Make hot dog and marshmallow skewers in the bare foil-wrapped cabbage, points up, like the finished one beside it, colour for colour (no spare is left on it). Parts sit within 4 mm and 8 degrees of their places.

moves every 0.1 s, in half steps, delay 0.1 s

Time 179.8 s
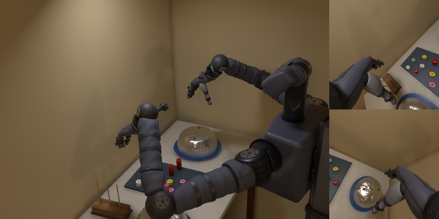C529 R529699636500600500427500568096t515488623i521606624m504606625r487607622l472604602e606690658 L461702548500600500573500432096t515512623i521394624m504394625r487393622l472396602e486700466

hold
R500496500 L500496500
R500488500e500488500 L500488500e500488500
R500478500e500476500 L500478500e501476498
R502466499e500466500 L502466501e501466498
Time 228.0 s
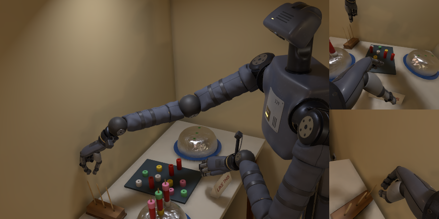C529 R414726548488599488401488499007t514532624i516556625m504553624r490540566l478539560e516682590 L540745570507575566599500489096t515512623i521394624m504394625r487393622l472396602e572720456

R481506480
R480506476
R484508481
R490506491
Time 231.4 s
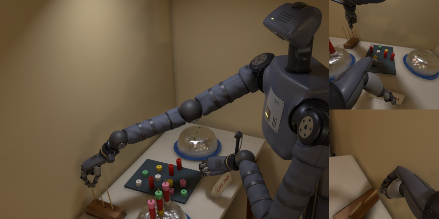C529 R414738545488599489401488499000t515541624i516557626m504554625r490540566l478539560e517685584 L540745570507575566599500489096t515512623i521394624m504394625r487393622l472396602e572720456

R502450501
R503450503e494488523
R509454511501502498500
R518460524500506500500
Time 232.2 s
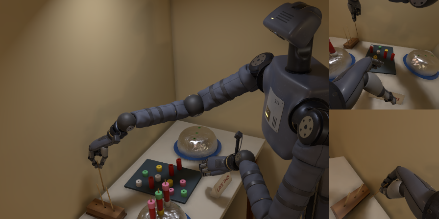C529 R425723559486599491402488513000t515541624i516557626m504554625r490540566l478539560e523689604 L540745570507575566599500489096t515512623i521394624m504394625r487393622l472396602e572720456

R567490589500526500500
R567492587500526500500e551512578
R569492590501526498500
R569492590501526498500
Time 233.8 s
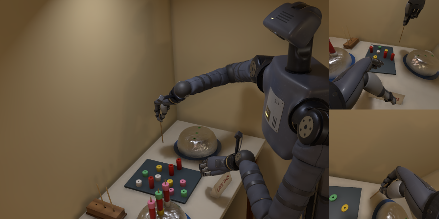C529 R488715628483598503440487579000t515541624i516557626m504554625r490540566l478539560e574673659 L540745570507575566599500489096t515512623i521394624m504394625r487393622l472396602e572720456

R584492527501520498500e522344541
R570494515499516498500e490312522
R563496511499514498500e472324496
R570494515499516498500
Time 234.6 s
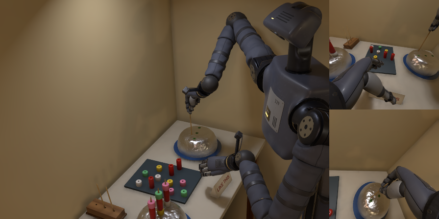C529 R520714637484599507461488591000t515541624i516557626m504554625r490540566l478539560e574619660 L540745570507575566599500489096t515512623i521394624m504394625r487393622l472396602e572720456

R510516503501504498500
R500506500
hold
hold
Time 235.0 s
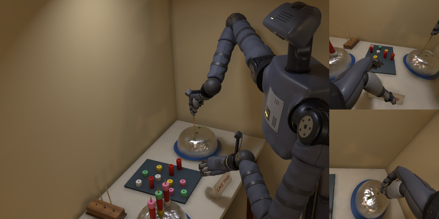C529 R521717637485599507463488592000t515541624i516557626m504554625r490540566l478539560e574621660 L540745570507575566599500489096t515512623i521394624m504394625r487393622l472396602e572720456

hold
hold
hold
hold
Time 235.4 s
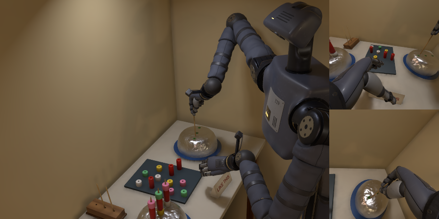C529 R521716637485599507463488592000t515541624i516557626m504554625r490540566l478539560e574621660 L540745570507575566599500489096t515512623i521394624m504394625r487393622l472396602e572720456

R499502502503500503500
R499506502505500505500
R498508501
R498510501501500502500
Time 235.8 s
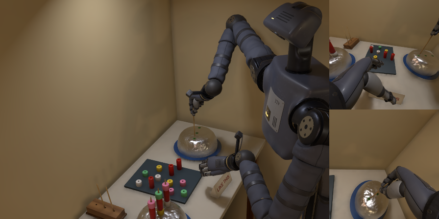C529 R521718638483598509463485592000t515541624i516557626m504554625r490540566l478539560e574624661 L540745570507575566599500489096t515512623i521394624m504394625r487393622l472396602e572720456

R500510500
R502508499502500501500
R500504500
hold
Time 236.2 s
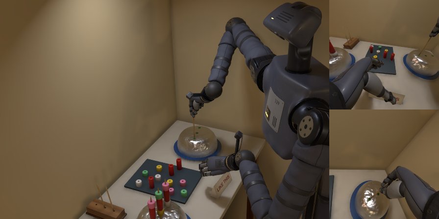C529 R521719638482598510463484592000t515541624i516557626m504554625r490540566l478539560e574627662 L540745570507575566599500489096t515512623i521394624m504394625r487393622l472396602e572720456

hold
R501500498
hold
hold
hold
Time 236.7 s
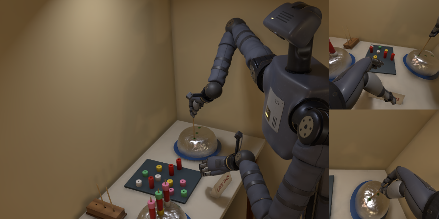C529 R521719638482598510463484592000t515541624i516557626m504554625r490540566l478539560e574627662 L540745570507575566599500489096t515512623i521394624m504394625r487393622l472396602e572720456

R500504500
R500508500
R502508499
R501506498
R500508500
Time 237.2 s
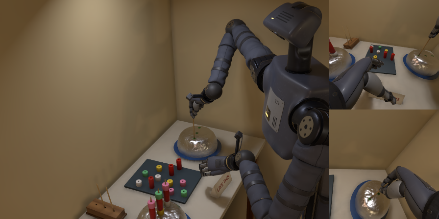C529 R521721638482598510463484592000t515541624i516557626m504554625r490540566l478539560e574629662 L540745570507575566599500489096t515512623i521394624m504394625r487393622l472396602e572720456

R500510500
hold
hold
R500500500
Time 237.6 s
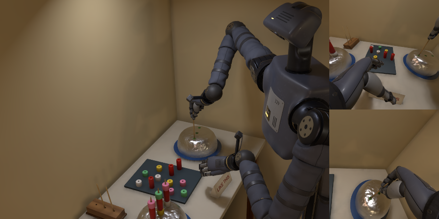C529 R521722638482598510463484592000t515541624i516557626m504554625r490540566l478539560e574631663 L540745570507575566599500489096t515512623i521394624m504394625r487393622l472396602e572720456

hold
hold
R500512500
R501522498
R500528500
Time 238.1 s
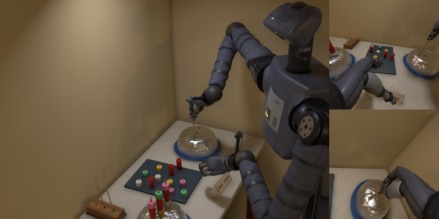C529 R521725638482598510463484592000t515541624i516557626m504554625r490540566l478539560e574634663 L540745570507575566599500489096t515512623i521394624m504394625r487393622l472396602e572720456

R500528500
R500518500
hold
R501500498
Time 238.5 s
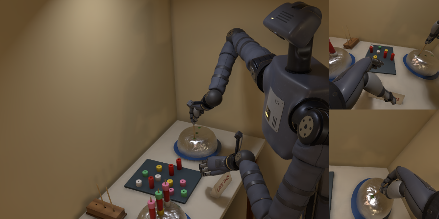C529 R521729638482598510463484592000t515541624i516557626m504554625r490540566l478539560e575639664 L540745570507575566599500489096t515512623i521394624m504394625r487393622l472396602e572720456

hold
Rt500500499
R500502500t500500499i500499500m500499500
R500504500t500499500i500501500m500500501
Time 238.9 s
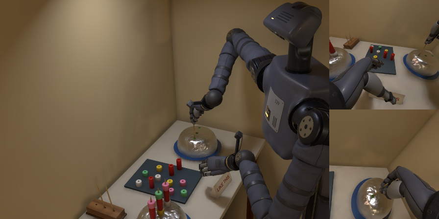C529 R521729638482598510463484592000t515540624i516557626m504554625r490540566l478539560e575640664 L540745570507575566599500489096t515512623i521394624m504394625r487393622l472396602e572720456

R500500500t500498500i500503500m500501500
R500494500t500497501i500504500m500500499
R500486500t500496500i499505500
R500478500t500487500i499512500m501486477
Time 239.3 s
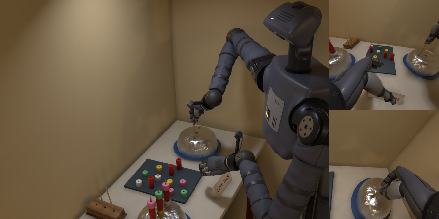C529 R521728638482598510463484592005t515537624i516559625m504555625r490540566l478539560e575638664 L540745570507575566599500489096t515512623i521394624m504394625r487393622l472396602e572720456

R501460498t500480500i499519500m501484467
R500446500i499514500m501492465e489424487
R500442500m501499477
R501452498m501503485
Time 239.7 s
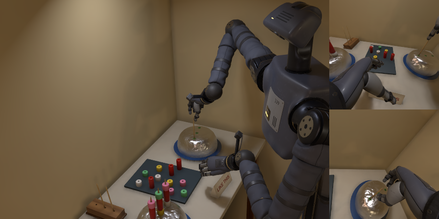C529 R521718638482598510463484592025t515518624i515576625m506541585r490540566l478539560e573624661 L540745570507575566599500489096t515512623i521394624m504394625r487393622l472396602e572720456

R501470498m500501493
Rm500502494
R501500502
hold
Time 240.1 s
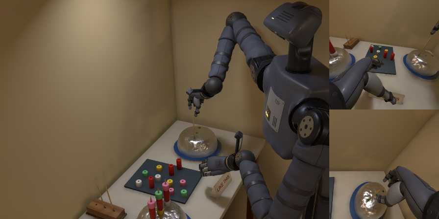C529 R521714638482598510463484592027t515517624i515576625m506543575r490540566l478539560e574620660 L540745570507575566599500489096t515512623i521394624m504394625r487393622l472396602e572720456

hold
R499500498
R495504495499498498500
R488510490497494497500
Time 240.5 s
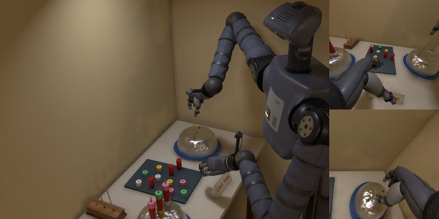C529 R521714637483598510463485591027t515517624i515576625m506543575r490540566l478539560e574621660 L540745570507575566599500489096t515512623i521394624m504394625r487393622l472396602e572720456

R481514485495490495500e504530509
R477518479493486494500e506542510
R471522476494484492500e506552514
R465524470492482492500e505562514
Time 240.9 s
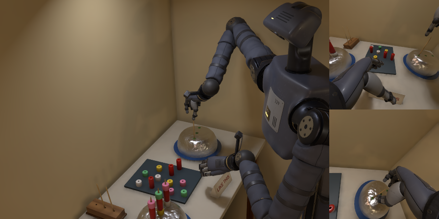C529 R516718633487599504454490588027t515517624i515576625m506543575r490540566l478539560e574629662 L540745570507575566599500489096t515512623i521394624m504394625r487393622l472396602e572720456

R460526466490478491500e504572509
R456526463489476493500e506578508
R453526460489474493500
R452524458488470492500
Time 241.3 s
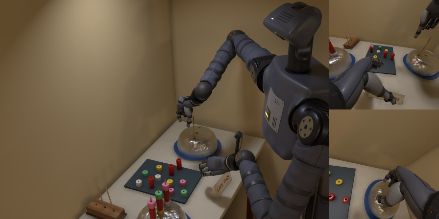C529 R507724625494600495439500579027t515517624i515576625m506543575r490540566l478539560e576647664 L540745570507575566599500489096t515512623i521394624m504394625r487393622l472396602e572720456

R448522455487468494500
R446522456487468496500e505604483
R448522456488468499500e507612473
R451520459488466499500e506610464
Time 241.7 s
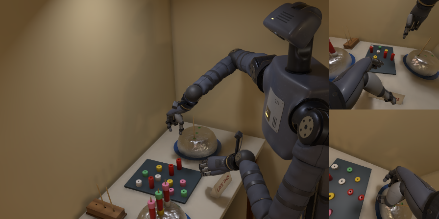C529 R496729615500599485422510562027t515517624i515576625m506543575r490540566l478539560e577669660 L540745570507575566599500489096t515512623i521394624m504394625r487393622l472396602e572720456

R450518461487466501500e504608455
R454520462487468503500e504606447
R458522465488468505500e504600441
R462524467488468507500e502594434
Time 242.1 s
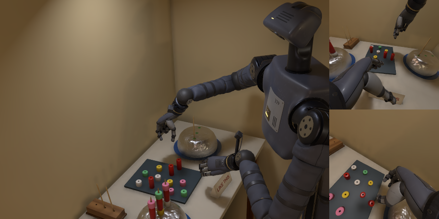C529 R487733607504597476410514541027t515517624i515576625m506543575r490540566l478539560e577692649 L540745570507575566599500489096t515512623i521394624m504394625r487393622l472396602e572720456

R465526468488470507500e501586428
R471528469489472509500e503578422
R476530468491474510500e501570421
R479532469491476510500e501562421
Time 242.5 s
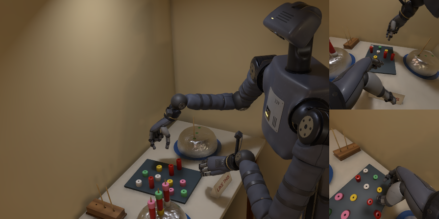C529 R480739600504595468403511520027t515517624i515576625m506543575r490540566l478539560e577708633 L540745570507575566599500489096t515512623i521394624m504394625r487393622l472396602e572720456

R482532468491478510500e499554423
R486532469491480510500e499544427
R490530470493484509500e500536434
R493526471493486509500e500528440
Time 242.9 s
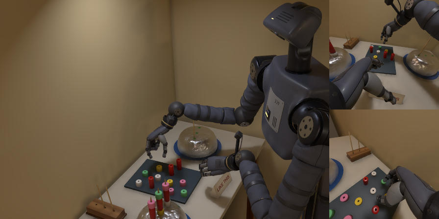C529 R477746593503593463400505505027t515517624i515576625m506543575r490540566l478539560e577718618 L540745570507575566599500489096t515512623i521394624m504394625r487393622l472396602e572720456

R495524474496488507500e500522448
R496520478496490507500e500516456
R497514482496494505500e501512467
R499510489497496503500e500508479
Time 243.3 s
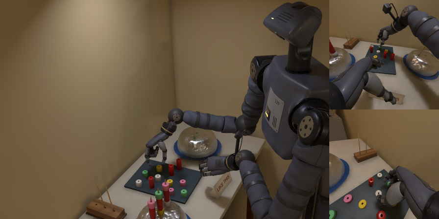C529 R476750588502591460400501497027t515517624i515576625m506543575r490540566l478539560e577722608 L540745570507575566599500489096t515512623i521394624m504394625r487393622l472396602e572720456

R500506494e501504490
R501502498e501500496
hold
hold
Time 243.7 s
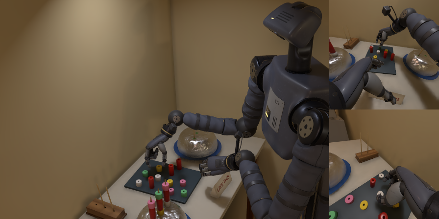C529 R476751587502591459400500496027t515517624i515576625m506543575r490540566l478539560e577722607 L540745570507575566599500489096t515512623i521394624m504394625r487393622l472396602e572720456

hold
R500516500
R500532500
R500536500
R500530500
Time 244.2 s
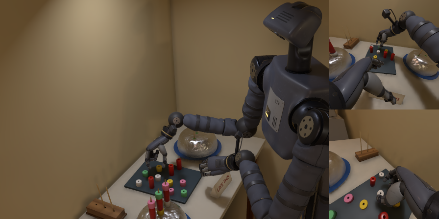C529 R476755587502591459400500496027t515517624i515576625m506543575r490540566l478539560e578723606 L540745570507575566599500489096t515512623i521394624m504394625r487393622l472396602e572720456

R501516498
R502506499
hold
hold
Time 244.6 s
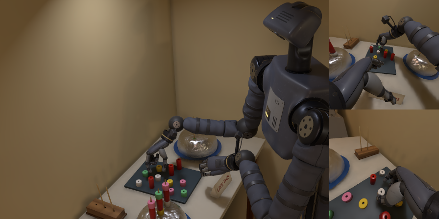C529 R476758587502591459400500496027t515517624i515576625m506543575r490540566l478539560e578723606 L540745570507575566599500489096t515512623i521394624m504394625r487393622l472396602e572720456

hold
R499514502t500505500i500495500
R499530502
R501540502t500505500i500495500
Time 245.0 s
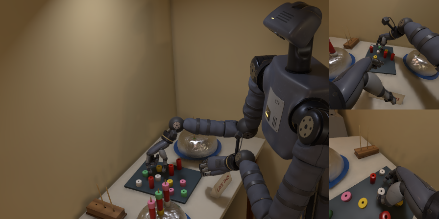C529 R476761587502591459400500496022t515520624i515573625m506543575r490540566l478539560e579723606 L540745570507575566599500489096t515512623i521394624m504394625r487393622l472396602e572720456

R502540501t500505500i500495500
R500532500t500504500i500495500
R500520500t500504500i500495500
R500508500t500505500i500495500
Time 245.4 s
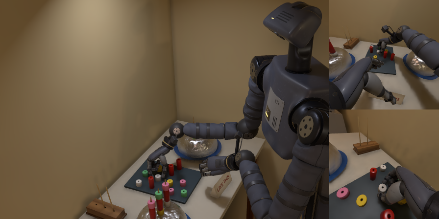C529 R476768587502591459400500496015t515525625i515567626m506543574r490540566l478539560e579723605 L540745570507575566599500489096t515512623i521394624m504394625r487393622l472396602e572720456

Rt500505500i500495500
Rt500501500i500498500
Rt500504499i500495499m500500498r500500499l501500499
R500496500m500500497r500500497l501500498
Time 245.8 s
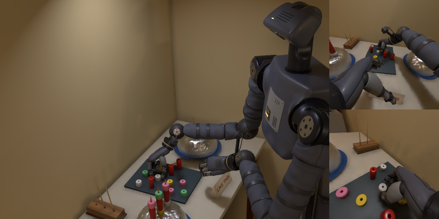C529 R476768587502591459400500496012t515527625i515565626m506543574r490540566l479539559e579723605 L540745570507575566599500489096t515512623i521394624m504394625r487393622l472396602e572720456

R500472500t501506498i501493498m500500497l500500497
R501446502t501506499m500500497r500500497
R511428511m500500497r500501498l500500498
R522422525i500496499e512496524
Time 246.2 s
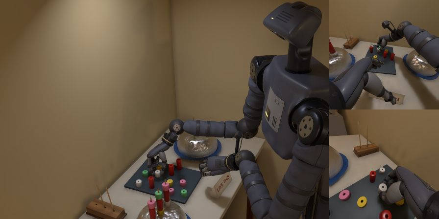C529 R477759588501591459400500496010t515528624i516563625m506543570r490540562l478540556e579723607 L540745570507575566599500489096t515512623i521394624m504394625r487393622l472396602e572720456

R536422543e522492533
R545426556e530488541
R551430562
R553432562
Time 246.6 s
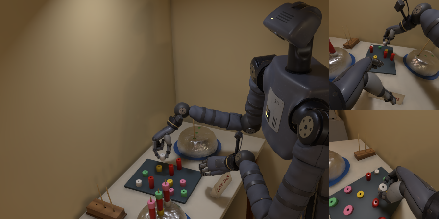C529 R486743599501591459400500496009t515529624i515563625m506543569r490541561l479540556e586720615 L540745570507575566599500489096t515512623i521394624m504394625r487393622l472396602e572720456

R553432562
R551430562
R551430562
R551430562
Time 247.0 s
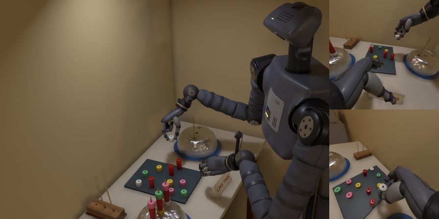C529 R497728613501591459400500496009t515529624i515563625m506543569r490541561l479540556e593715625 L540745570507575566599500489096t515512623i521394624m504394625r487393622l472396602e572720456

R551432562
R553436564e519476530
R556442567e520478526
R559452570e525478523
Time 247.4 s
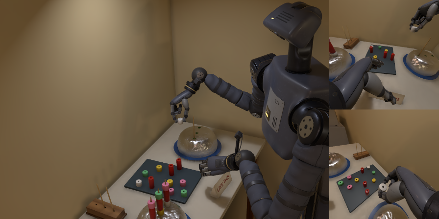C529 R508714627501591459400500496009t515529624i515563625m506543569r490541561l479540556e598710632 L540745570507575566599500489096t515512623i521394624m504394625r487393622l472396602e572720456

R559472570e528482518
R557490570e528488510
R549510557
R536522543
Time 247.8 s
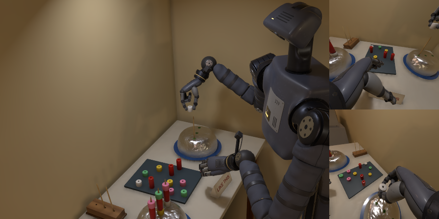C529 R520711641501591459400500496009t515529624i515563625m506543569r490541561l479540556e604708634 L540745570507575566599500489096t515512623i521394624m504394625r487393622l472396602e572720456

R524526527
R514520516
R506512508
hold
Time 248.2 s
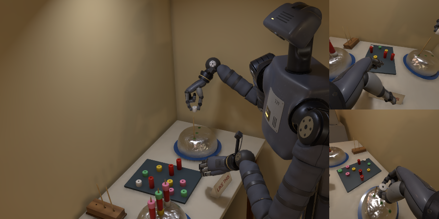C529 R524715646502591459400500496009t515529624i515563625m506543569r490541561l479540556e606708632 L540745570507575566599500489096t515512623i521394624m504394625r487393622l472396602e572720456

hold
hold
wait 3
R495502486
R491504473
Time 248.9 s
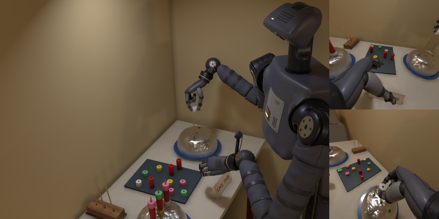C529 R523715645502591459400500496009t515529624i515563625m506543569r490541561l479540556e606708632 L540745570507575566599500489096t515512623i521394624m504394625r487393622l472396602e572720456

R490506470
R491506479
R495506488t500504499i501495499m500501499r500501499l500501499
R497506495
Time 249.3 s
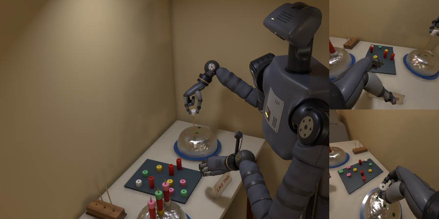C529 R522717640502591459400500496009t515529624i515563625m506544569r490541561l479540555e606710630 L540745570507575566599500489096t515512623i521394624m504394625r487393622l472396602e572720456

R501506498
R501506498
R500506500
R500506500
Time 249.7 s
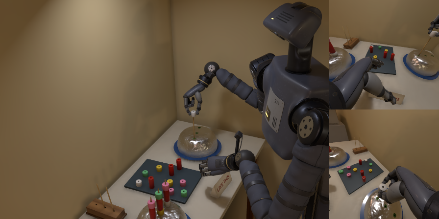C529 R521718640502591459400500496009t515529624i516563625m506544568r490542561l478540555e607710630 L540745570507575566599500489096t515512623i521394624m504394625r487393622l472396602e572720456

R500510500
R500512500
R500508500
hold
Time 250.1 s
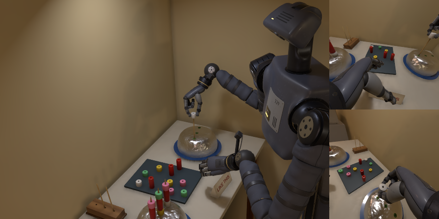C529 R521720640502591459400500496009t515529624i516563625m506544568r490542561l478540555e607711629 L540745570507575566599500489096t515512623i521394624m504394625r487393622l472396602e572720456

hold
R501528498
R501558496
R501578496
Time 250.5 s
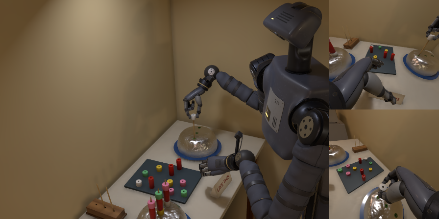C529 R521726639502591459400500496009t515529624i516563625m506544568r490542561l478540555e608712626 L540745570507575566599500489096t515512623i521394624m504394625r487393622l472396602e572720456

R501584496
R501584498
R501578498
R500558500
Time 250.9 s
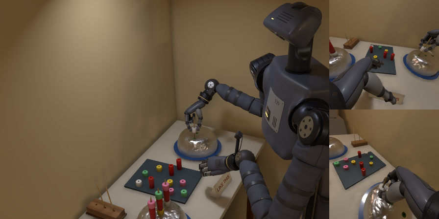C529 R522744639502591459400500496009t515529624i516563625m506544568r490542561l478540555e610715621 L540745570507575566599500489096t515512623i521394624m504394625r487393622l472396602e572720456

R500538500
R500518500
hold
hold
